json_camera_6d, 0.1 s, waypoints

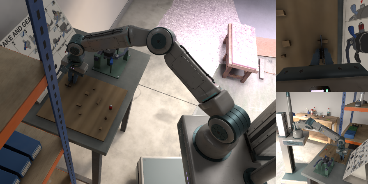R -311 -60 1218, -29 60 75, -91 -41 -2, 14. Base. Camera 1861, 14 -58 -80
{"arm": {"position": [-0.311, -0.060, 1.218], "rotation": [-0.298, 0.688, -0.662, -0.910, -0.414, -0.020], "gripper": 0.014}, "base": [0.000, 0.000, 0.000]}

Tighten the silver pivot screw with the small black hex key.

{"arm": {"position": [-0.311, -0.060, 1.217], "rotation": [-0.297, 0.688, -0.662, -0.910, -0.414, -0.021], "gripper": 0.013}, "base": [0.000, 0.000, 0.001]}
